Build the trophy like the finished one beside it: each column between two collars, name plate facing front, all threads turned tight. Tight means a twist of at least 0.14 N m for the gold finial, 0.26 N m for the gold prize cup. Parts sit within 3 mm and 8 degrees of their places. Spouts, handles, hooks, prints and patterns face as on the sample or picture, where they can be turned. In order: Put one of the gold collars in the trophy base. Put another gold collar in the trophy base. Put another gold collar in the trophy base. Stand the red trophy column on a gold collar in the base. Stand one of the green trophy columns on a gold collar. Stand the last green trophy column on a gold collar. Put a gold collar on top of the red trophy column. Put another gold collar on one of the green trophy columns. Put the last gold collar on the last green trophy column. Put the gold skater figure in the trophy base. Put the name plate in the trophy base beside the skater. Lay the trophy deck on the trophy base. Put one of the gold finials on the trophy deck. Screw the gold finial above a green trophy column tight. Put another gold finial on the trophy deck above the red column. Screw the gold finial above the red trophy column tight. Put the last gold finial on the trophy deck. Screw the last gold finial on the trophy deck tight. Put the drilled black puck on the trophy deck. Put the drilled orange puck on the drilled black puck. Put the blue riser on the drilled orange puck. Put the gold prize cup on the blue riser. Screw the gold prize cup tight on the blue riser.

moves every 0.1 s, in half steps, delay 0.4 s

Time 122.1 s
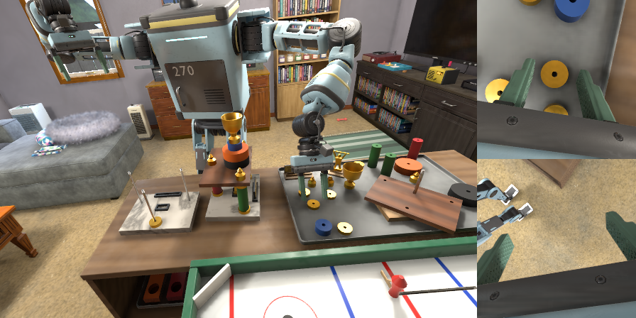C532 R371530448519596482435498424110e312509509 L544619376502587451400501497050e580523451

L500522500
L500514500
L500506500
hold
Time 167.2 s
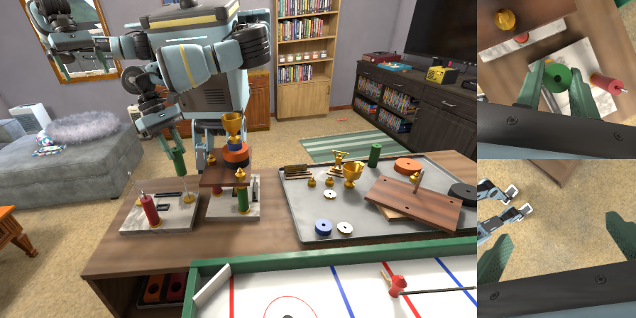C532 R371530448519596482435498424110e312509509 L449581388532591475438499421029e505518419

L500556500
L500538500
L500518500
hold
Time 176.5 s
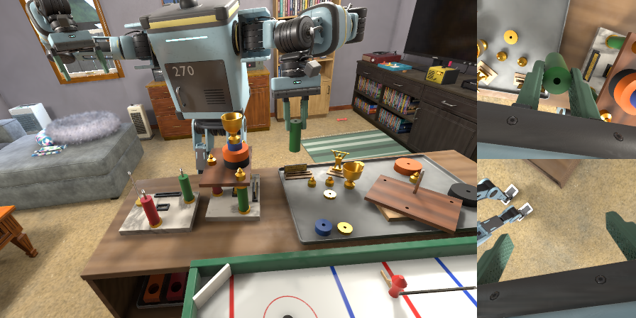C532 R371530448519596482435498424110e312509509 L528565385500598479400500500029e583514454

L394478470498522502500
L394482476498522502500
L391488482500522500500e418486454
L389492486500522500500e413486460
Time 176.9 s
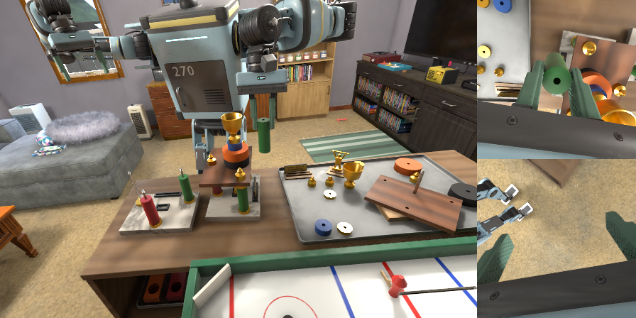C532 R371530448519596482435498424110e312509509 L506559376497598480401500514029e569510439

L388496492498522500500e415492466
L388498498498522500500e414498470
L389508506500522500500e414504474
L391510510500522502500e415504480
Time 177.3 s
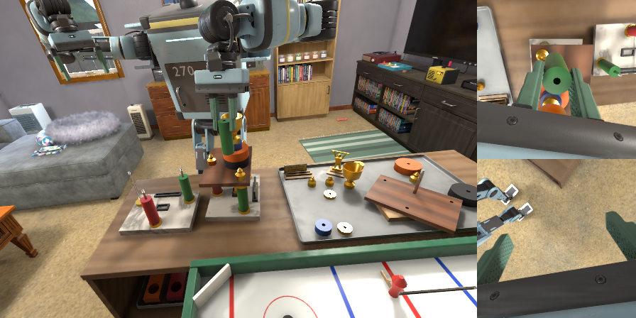C532 R371530448519596482435498424110e312509509 L483556371494598480405500530029e552508428

L390512516500522502500e415504486
L394520523500522500500e415510490
L395524527500522500500e416512494
L397528531498520500500e418514499
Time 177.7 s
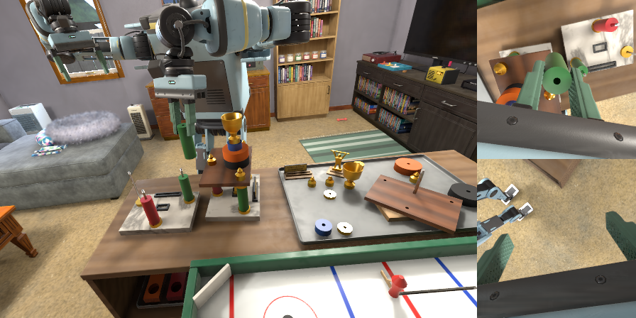C532 R371530448519596482435498424110e312509509 L459556371491598481411500545029e533507421

L400532535498520500500e419518503
L402532539500520502500e421518509
L408532540500518502500e425518511
L418534539500516500500e430518514
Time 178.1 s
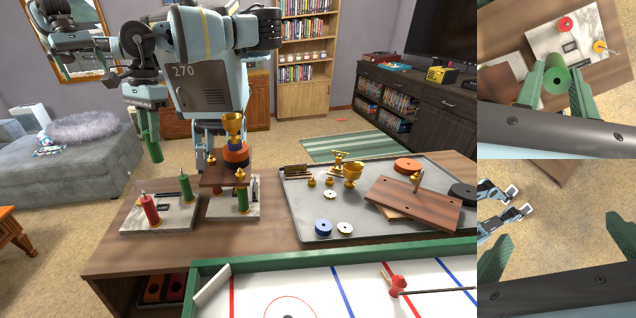C532 R371530448519596482435498424110e312509509 L436560376488598483420500559029e514509419

L435530532500514500500
L454516522500510502500
L477508512
hold
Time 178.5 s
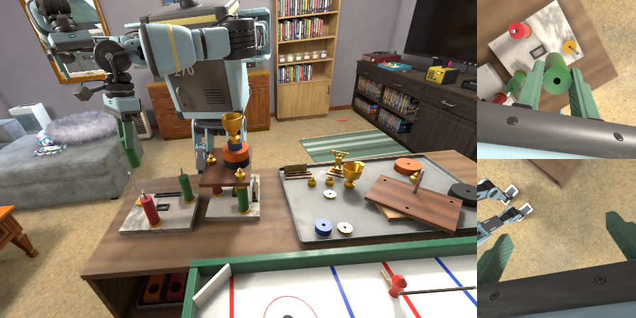C532 R371530448519596482435498424110e312509509 L415568385485598485429500570029e497513421

hold
hold
L500512500500500498500
L500524500
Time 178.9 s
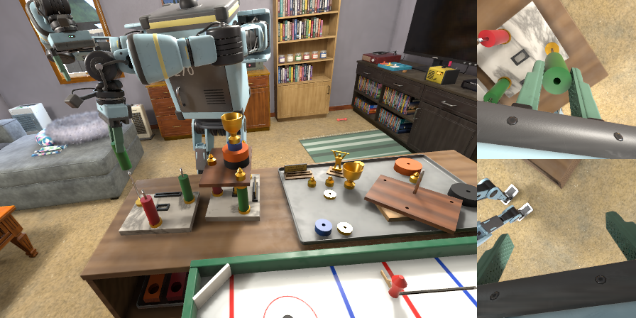C532 R371530448519596482435498424110e312509509 L407571389484598486433500574029e488516423

L500526500
L502520498
L502518498
L500518500
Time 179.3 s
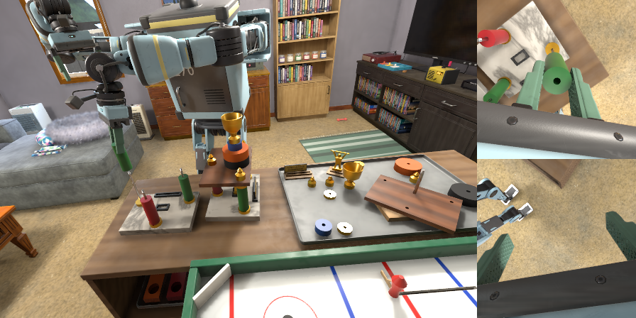C532 R371530448519596482435498424110e312509509 L407573389485598486433500574029e488516423

L500512500
L500504500
hold
hold
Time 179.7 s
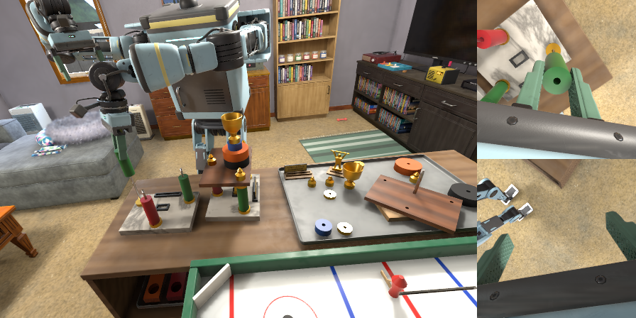C532 R371530448519596482435498424110e312509509 L407578388485598486433500574029e488519423

L500518500
L500540500
L500562500
L500574500e493534505
L500578500
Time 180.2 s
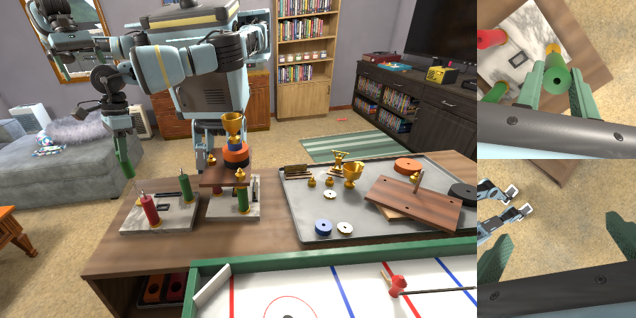C532 R371530448519596482435498424110e312509509 L407579388485598486433500574029e488520423

L500572500
L500558500
L500540502
L500518500
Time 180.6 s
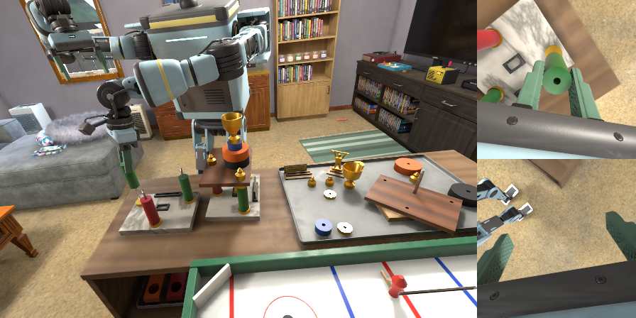C532 R371530448519596482435498424110e312509509 L407591388485598486433500574029e487526424

hold
hold
L500502500500500500511
hold
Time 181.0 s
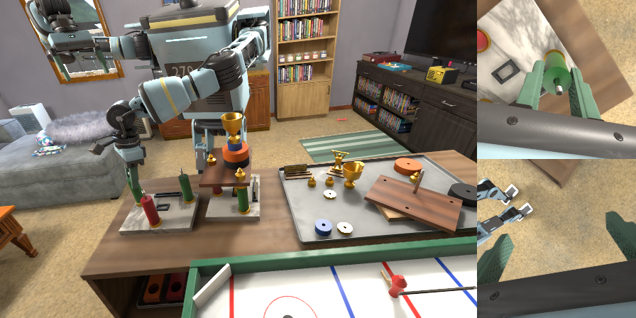C532 R371530448519596482435498424110e312509509 L407603388485598486433500574029e485533426

hold
hold
L500488500
L500468500
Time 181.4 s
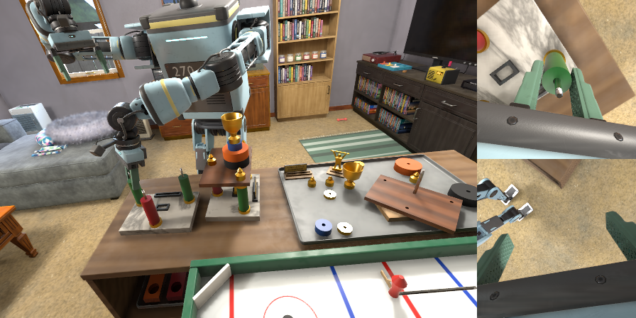C532 R371530448519596482435498424110e312509509 L407604388485598486433500574039e485533426

L502442498
L509422495500498500500e517452487
L524412484500494500500
L545418472500488500500
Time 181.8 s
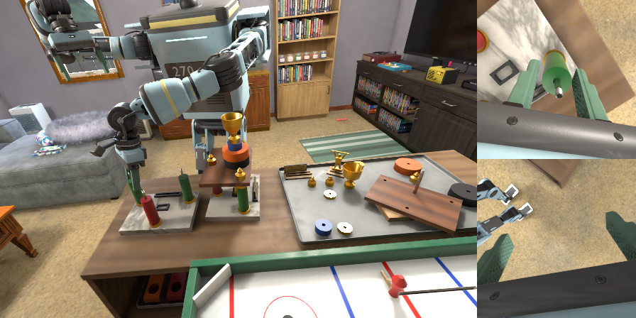C532 R371530448519596482435498424110e312509509 L407603389485598486433500574040e485533426

L566434458500482500500
L579448449500480500500
L587458448502478500500
L589464448502476500500e563474490
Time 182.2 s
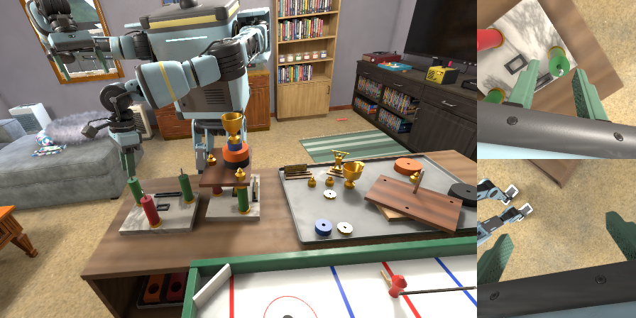C532 R370530448519596481435498424110e312509509 L409588387485598485432501573040e489524423

L591468450500476500510
L595472452500476500500
L600480457500474498500
L602484461500474498500
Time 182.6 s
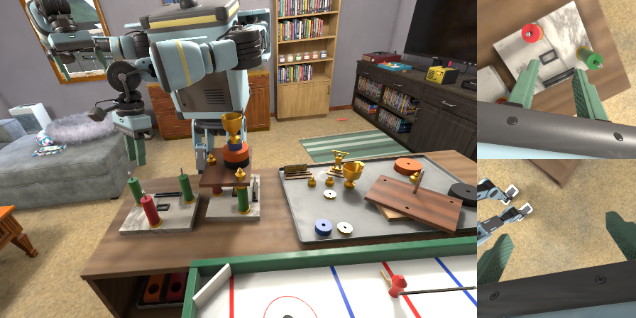C532 R371530448519596482435498424110e312509509 L425576377487598484422500562040e502518419

L603490467500474500500e572490506
L605498473500472500500e574492509
L606506481500472500500e573498513
L610514488500472500500e575504517
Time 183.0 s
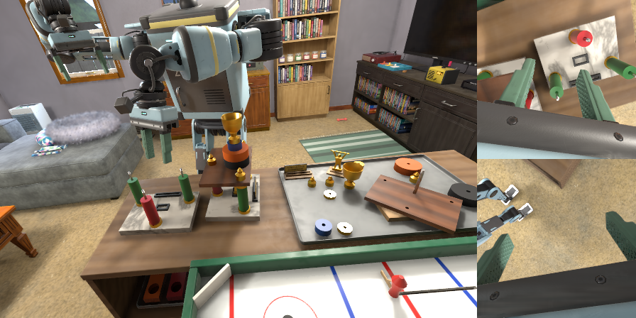C532 R371530448519596482435498424110e311509509 L446570367490598482411500546050e516515418

L607518494500472500500
L606530501500472500500
L604536507500472500500
L601540511500474498500
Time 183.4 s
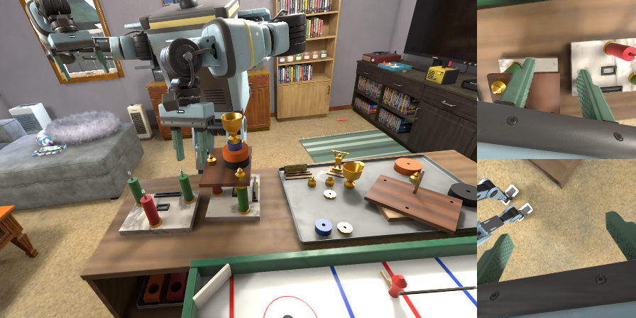C532 R371531448519596482435498424110e311509509 L469569361494598480404500528050e532514420

L597546519500474498500
L594550525500476500500e563512536
L590554528500476500500
L587558532500476500500
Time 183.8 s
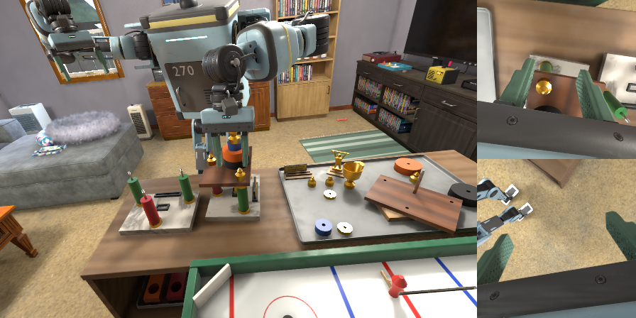C532 R371531448519596482435498424110e312509509 L492575361498598479400500507050e549516426

L585560534500478500500
L585558534500478500500
L583560534500478500500
L583562536500478500500
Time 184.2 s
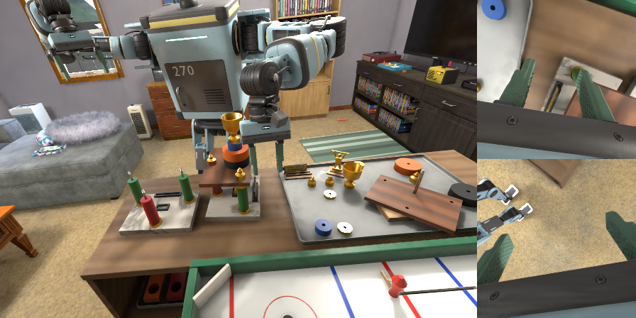C532 R371530448519596482435498424110e312509509 L512585366503598479401500488050e562519434

L585560536500478500500
L585560536500478500500
L581558533500478500500
L577556533500478500500
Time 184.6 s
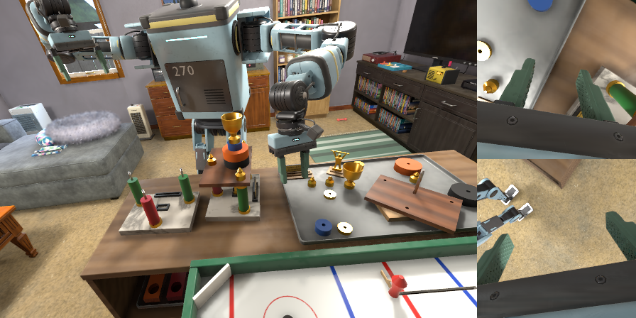C532 R371530448519596482435498424110e312509509 L531598373506598480404500472050e573524443

L566546528500482500500e516502522
L548536520500488500500
L529520511500492500500
L513510507
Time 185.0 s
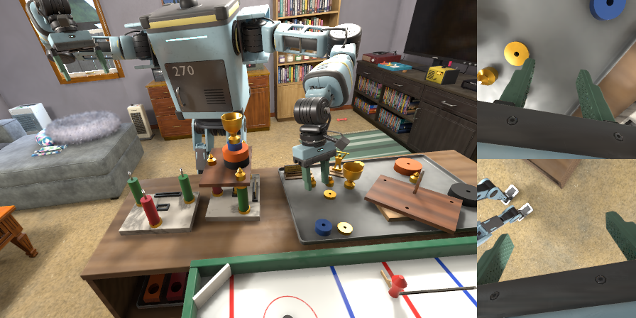C532 R371530448519596482435498424110e312509509 L549611381509598481410500456050e580527452

hold
hold
hold
L500510500
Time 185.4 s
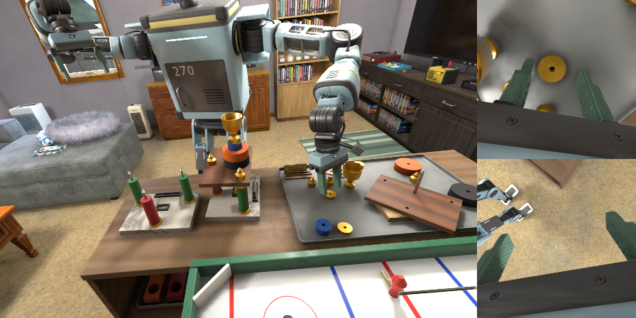C532 R371530448519596482435498424110e312509509 L560619385511598482415500447050e583527456

L500520498
L500524500
L500522500
L500516500
hold
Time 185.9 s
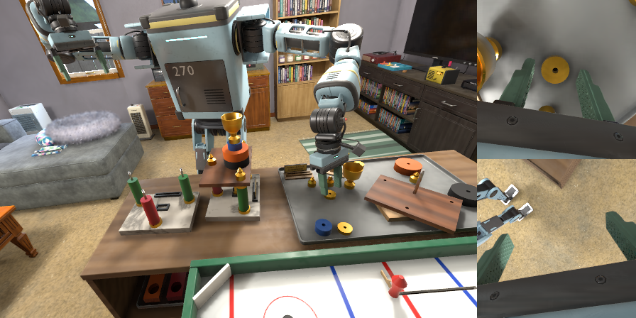C532 R371530448519596482435498424110e312509509 L560620386511598482415500447050e583527456

hold
L500500500500500500482
hold
L500502500
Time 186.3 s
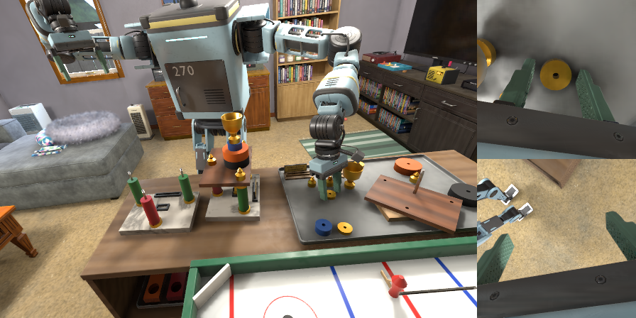C532 R371530448519596482435498424110e312509509 L560625386511598482415500447050e582529454

hold
hold
hold
L485490491500504500500
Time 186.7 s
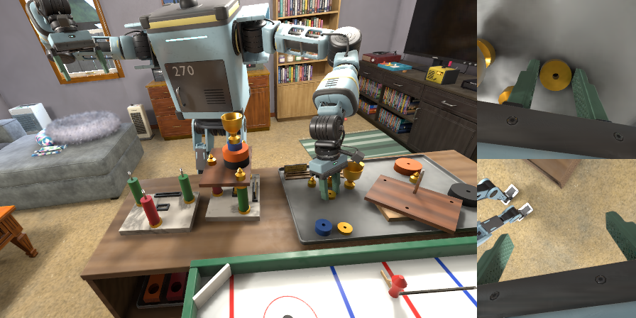C532 R371530448519596482435498424110e312509509 L560625386511598482415500447035e582529454

L466476481500510500500
L445460467500516500500
L432450458500520498500
L422442453500522500500
L420440451500524500500
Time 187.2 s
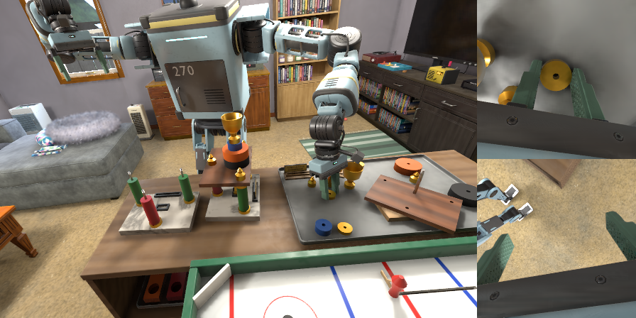C532 R371530448519596482435498424110e312509509 L559624385511598482415500448035e582529454

L420438451500524500500e460482454
L418440452500524500500
L416440452500524500500
L414442454500524500500
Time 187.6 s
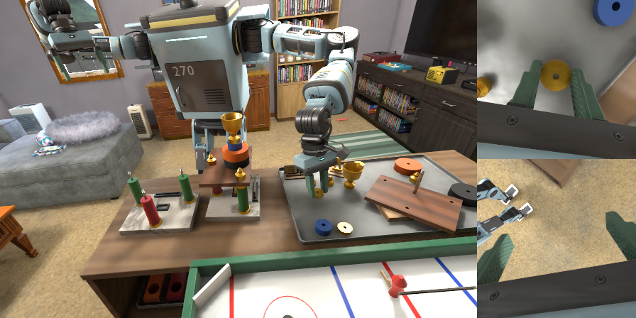C532 R371530448519596482435498424110e312509509 L545614377509598481408500460035e577528447

L413446458500524500500
L409450462500524500500
L405452465500526500500
L400456469500528500500e431482462
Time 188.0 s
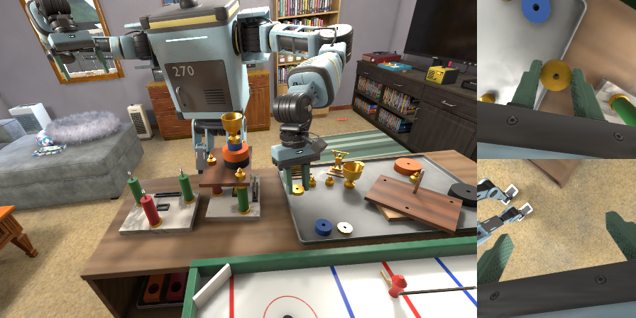C532 R371530448519596482435498424110e312509509 L527601366505598479403500477035e567525438

L398462475500528500500e427482465
L395466481500526500500e424488469
L391472488498528500500e424492473
L390482496500528500500e422496477
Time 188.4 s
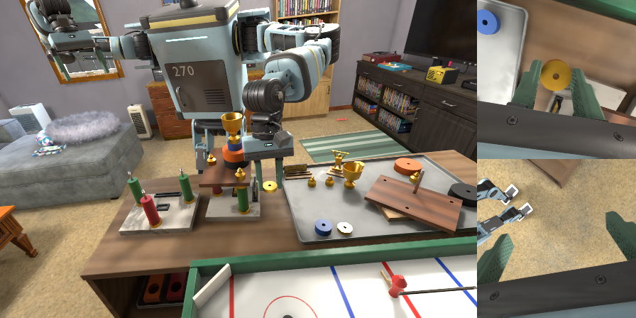C532 R371530448519596482435498424110e312509509 L508590358501598479400500496035e554522429

L390484500500528502500e421498483
L389490506500528502500e419500487
L388498514500528500500e419502491
L390506518498528500500e418506493
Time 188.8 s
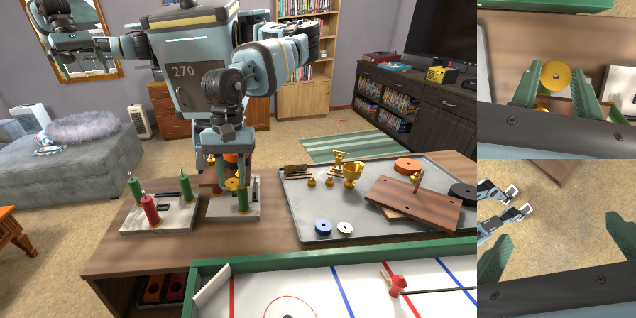C532 R371530448519596482435498424110e312509509 L485583354497598479401501517035e538519422

L392508522498526500500
L393512529500524500500
L399518531500524500500
L409518530500522500500
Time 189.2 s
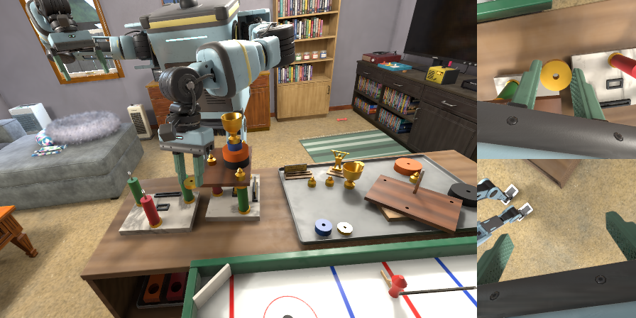C532 R371530448519596482435498424110e312509509 L461580355492598481407500537035e520519419

L429516526500516500500
L452512520500512502500
L477506510
hold
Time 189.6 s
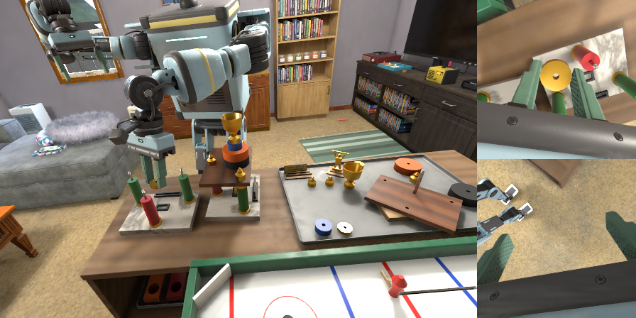C532 R371530448519596482435498424110e312509509 L438583360489598482416500554035e503522419

L500500500
hold
L500502500
L500512500
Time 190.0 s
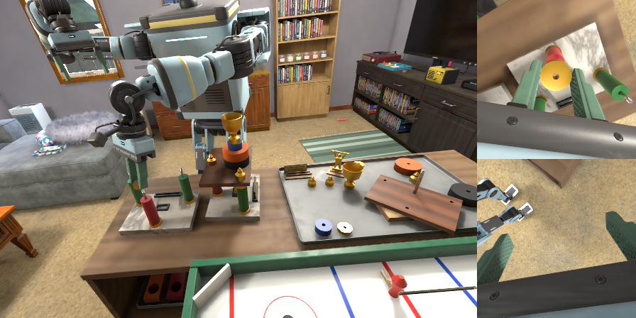C532 R370530448519596482435498424110e312509509 L427586365487598484421500562035e494524421

L500522500
L498526500
L498522498e494504501
L500520500
L500518500
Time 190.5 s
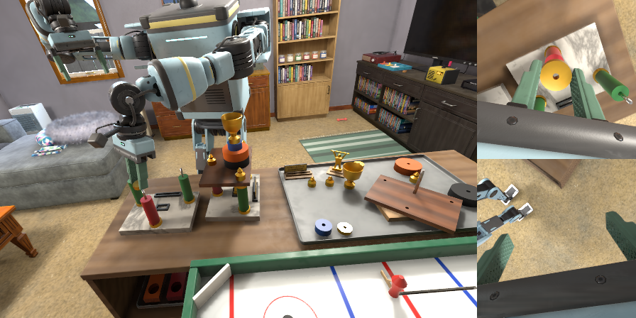C532 R371530448519596482435498424110e312509509 L427587365487598484421500561035e494525421

L500520500
L500520500
L502520500
L500518500
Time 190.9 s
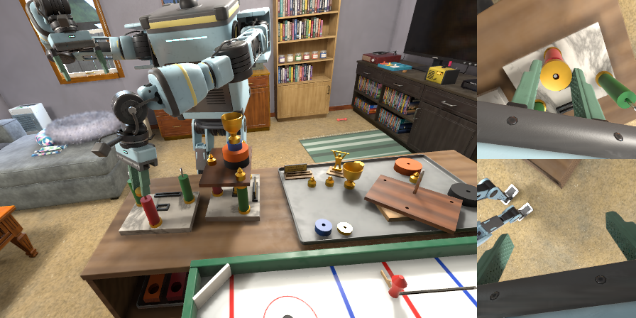C532 R370530448519596482435498424110e312509509 L427592365487598484421500561035e493527422

hold
hold
L500502500
hold
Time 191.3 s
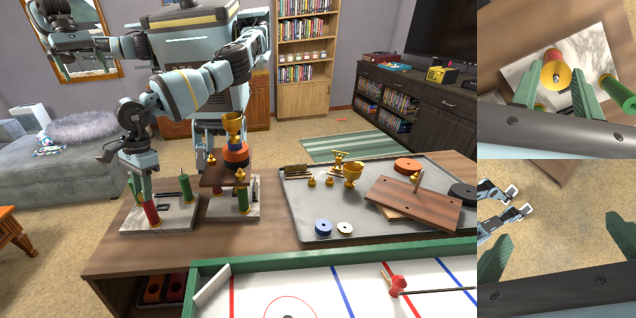C532 R371530448519596482435498424110e312509509 L427596365487598484421500561035e492529422

L500502500500500500511
hold
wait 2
L500496500
L502480498
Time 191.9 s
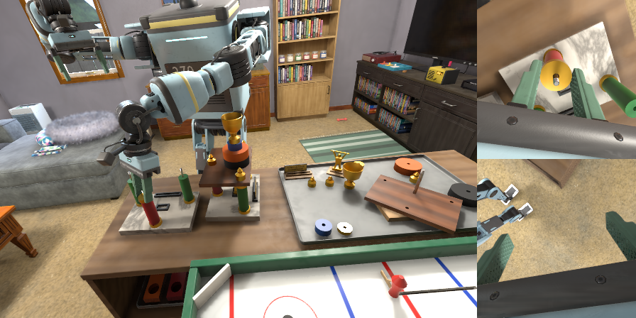C532 R371530448519596482435498424110e312509509 L427597365487598483421500561038e492530423

L510462499500498500500
L528444497500494500500
L551438493500488500500
L573444488500482500500
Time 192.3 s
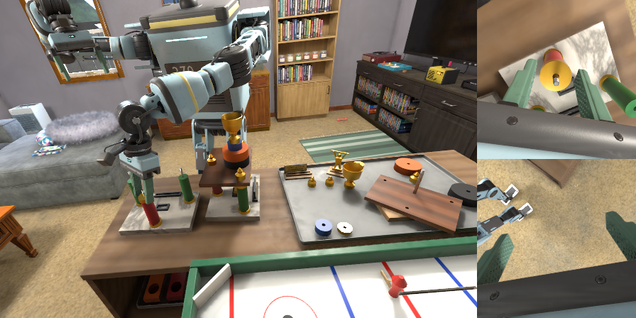C532 R371530448519596482435498424110e312509509 L427597365487598483421500561046e492530423

L591458488502478500500e585468490
L599468489502476500500e589470494
L601472489500476500500
L603482489500474498500
